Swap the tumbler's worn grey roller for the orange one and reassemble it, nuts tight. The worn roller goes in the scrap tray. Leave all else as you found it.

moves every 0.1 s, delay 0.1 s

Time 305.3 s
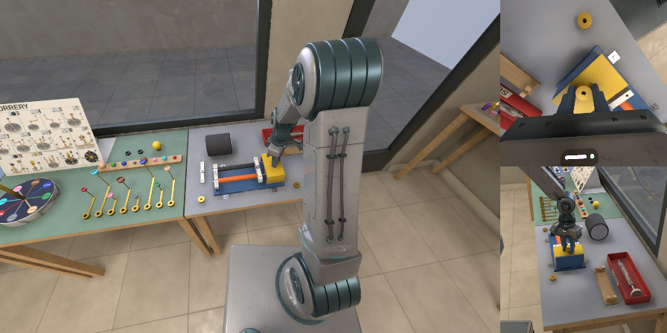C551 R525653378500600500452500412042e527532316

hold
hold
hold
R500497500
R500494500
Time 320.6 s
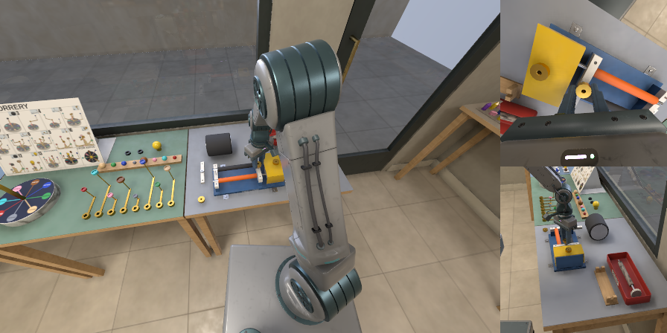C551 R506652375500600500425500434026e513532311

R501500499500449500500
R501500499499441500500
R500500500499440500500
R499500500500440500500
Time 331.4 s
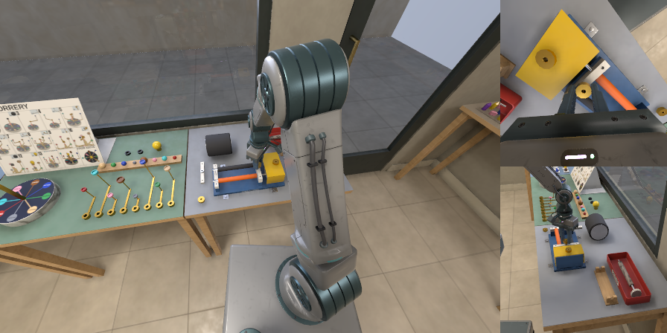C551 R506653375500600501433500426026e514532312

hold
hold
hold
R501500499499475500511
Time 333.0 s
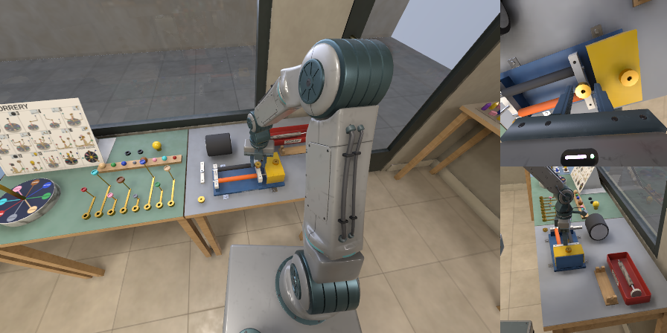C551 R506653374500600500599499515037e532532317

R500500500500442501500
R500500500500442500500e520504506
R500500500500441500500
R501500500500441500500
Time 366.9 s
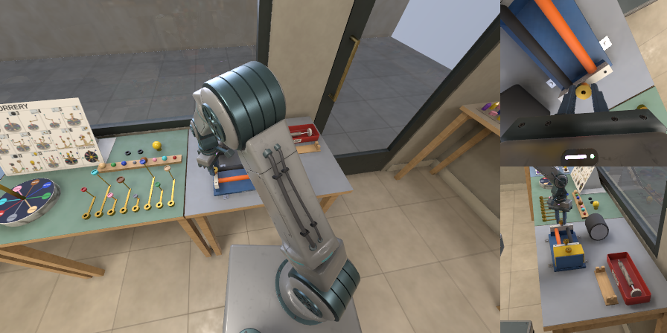C551 R461653367499600500456500410026e495538308

hold
hold
R501498499500475500511
R501498499500450500500
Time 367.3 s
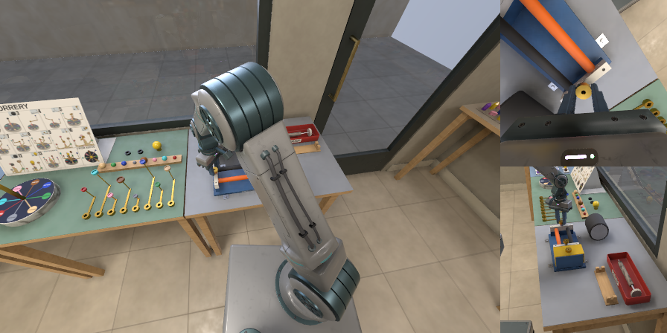C551 R461653367499600500467500405037e496538309

R501499500500441500500
R500501500500441500500
R500501500500441500500
R501500500500441500500
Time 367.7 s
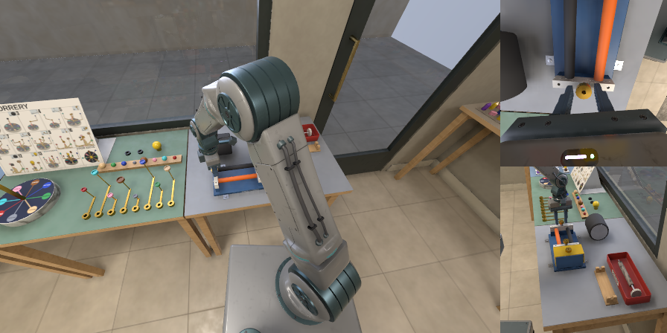C551 R461653367499600500553501415037e502537313

R500500500500441500500
R500500500500441500500
R500500500500441500500
R500500500500441500500
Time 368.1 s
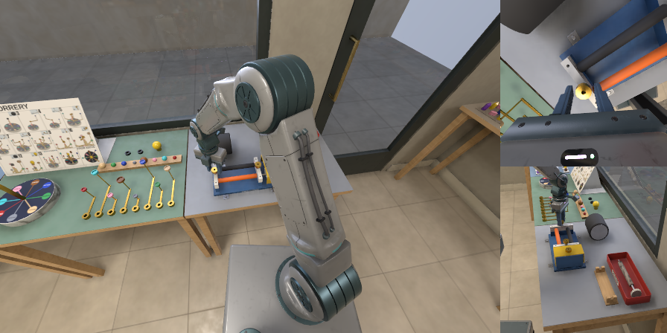C551 R461653367500600500599500488037e508538318

R500500500500441500500
R500500500500441500500
R500500500500441500500e518505515
R500500500500441500500
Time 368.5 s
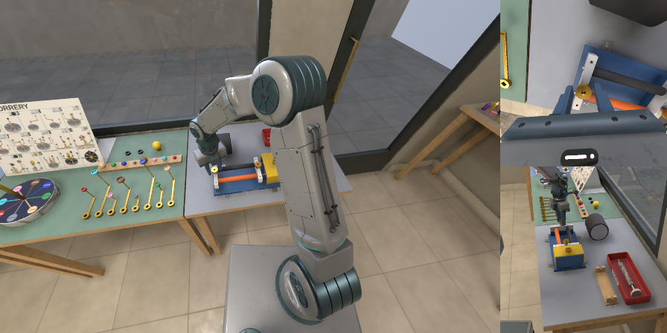C551 R461653367500600500571500570037e515540323

R501500500500441500500
R500500499500440500500
R500500499500441500500
R500500500500441500500
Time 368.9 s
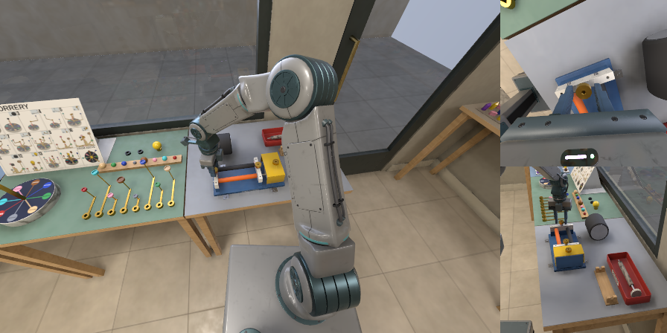C551 R461653367500600500489500599037e522543329

R500500500500441500500
R500500500500441500500
R501500500500441500500
R500500500499441501500
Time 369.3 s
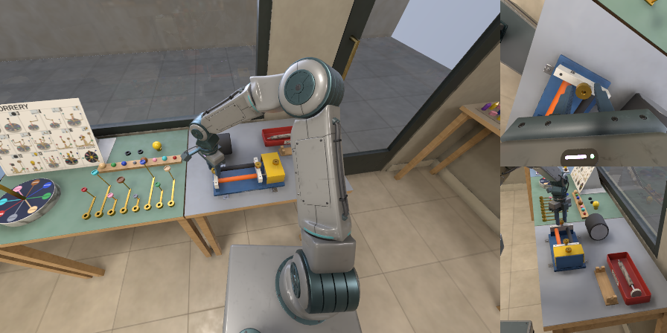C551 R461653367500600500416500554037e529547335

R500500500499441501500
R500500501500445500500e516516514
R500500500501465500500
hold
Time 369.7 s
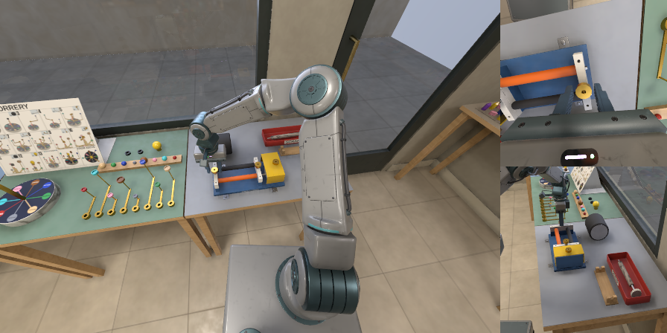C551 R461653367500600500402500483037e535553340

hold
hold
R500500500500525500463
R500500500500550500500
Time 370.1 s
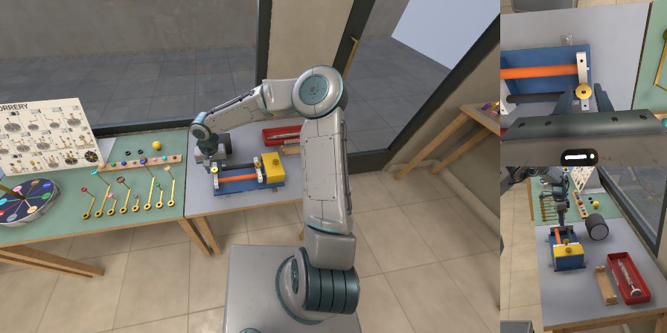C551 R461653367500600500400500496028e533552339

R500500500500559500500
R500500500500559499500
R500500500500559499500
R500500500500559500500
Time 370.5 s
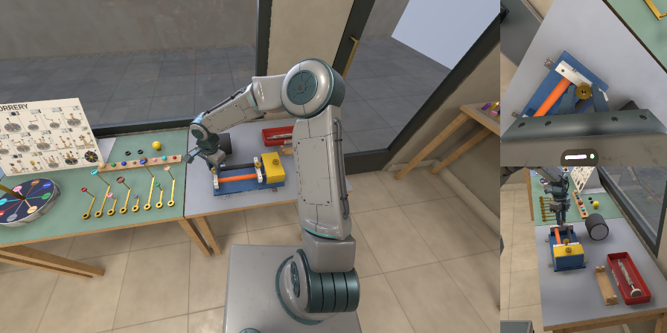C551 R461653367500600500434500575027e526545333

R500500500500559500500
R500500500500559499500e486492489
R500500500500560499500
R500500500500560500500
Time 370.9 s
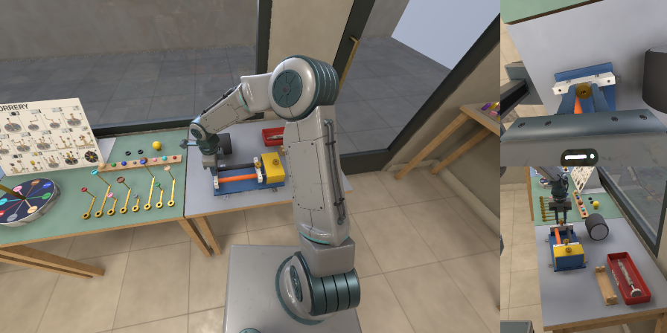C551 R461653367500600500517500598027e520542327

R500500500500559500500
R500500500500559500500
R500500500500559500500
R500500500500559500500
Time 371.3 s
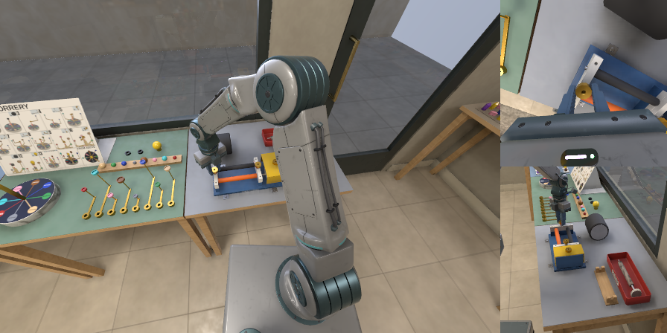C551 R461653367500600500588500548027e513539322

R500500500500559499500
R500500500500559499500
R500500500500559499500
R500500500500559499500
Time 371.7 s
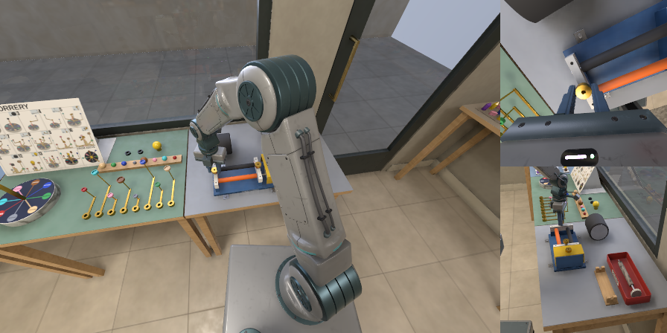C551 R461653367500600500592500462027e506538317

R501500500500559499500
R501500500500559500500
R501500500500559500500e489500492
R501500500499559499500
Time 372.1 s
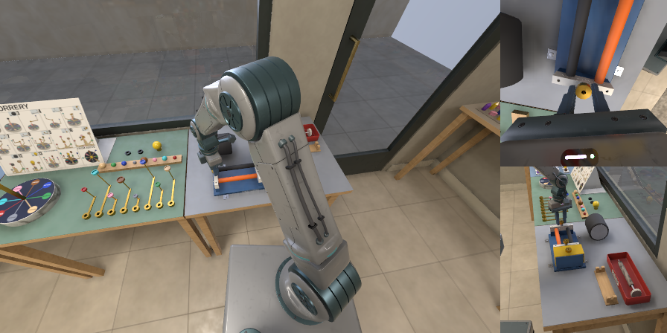C551 R461653367499600500528500404027e500538312

R501499500499560499500
R501499500500556499500
R501499500500534500500
R501499500500512500500
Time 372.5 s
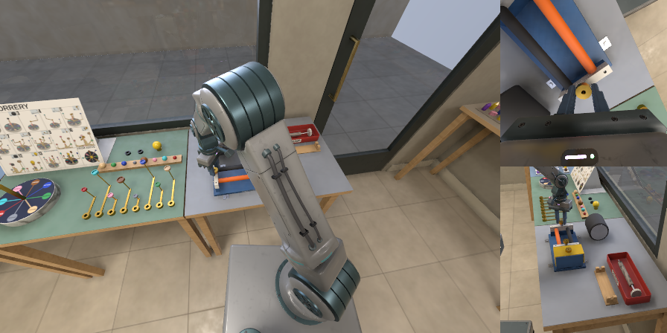C551 R461653367500600500456500410027e495538308

hold
hold
R501499500500475500510
R501499499500450500500
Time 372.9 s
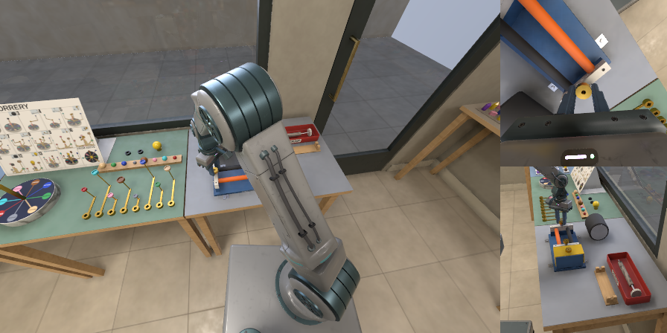C551 R461653367500600500466500406027e496538309

R501500500500441500500
R500500500500441500500
R499500500500441501500
R500500500500441501500
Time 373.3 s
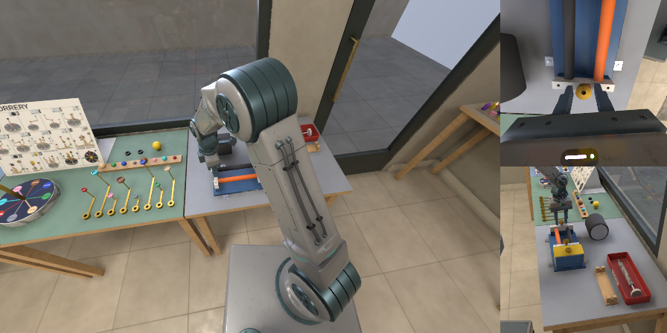C551 R461653367500600500552500415037e502538313

R500500500500442500500
R500500500500442500500
R500500500500442500500
R501500500499442500500
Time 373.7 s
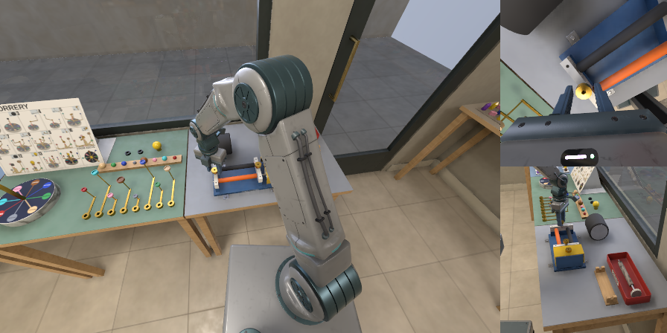C551 R461653367500600500599500486037e508538318

R500500500499442500500e518504514
R500500500500442501500
R500500500500441501500
R500500499500441500500
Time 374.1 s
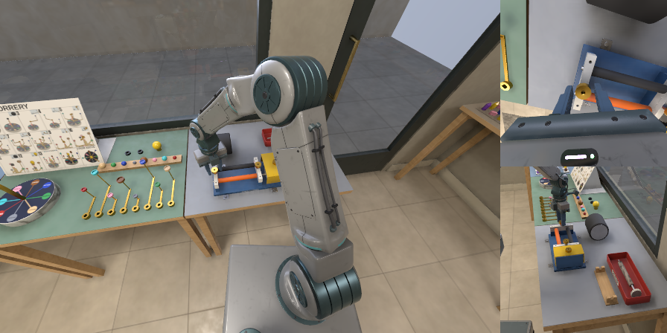C551 R461653367500600500573500568037e515540324

R500500500500442500500
R501500500500442500500
R500500500500442500500
R500500500500442501500
